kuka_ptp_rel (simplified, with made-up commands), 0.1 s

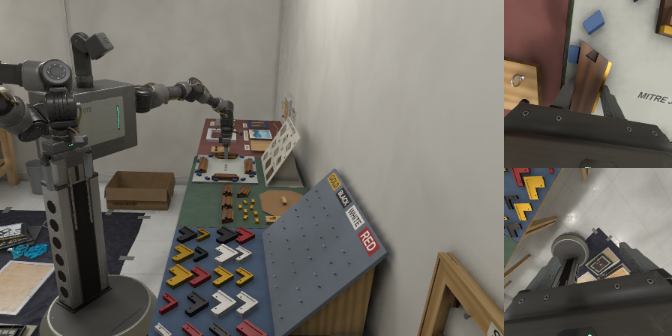R joints 147 45 -132 113 -78 35 147, 450 -374 1172, 0 0 -100, 0 -100 0, 110. L joints 75 96 -121 55 -50 25 -88, 149 839 830, 0 0 -100, 55 -83 0, 46. Torso joints 756. Base. Camera 1412 -1010 1643, -47 80 -37, 85 52 5

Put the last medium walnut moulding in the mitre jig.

L: PTP_REL {A1 -0.10, A2 -0.15, A3 -0.36, A4 0.09, A5 0.50, A6 0.12, A7 0.42}
L: GRIP(38.5)
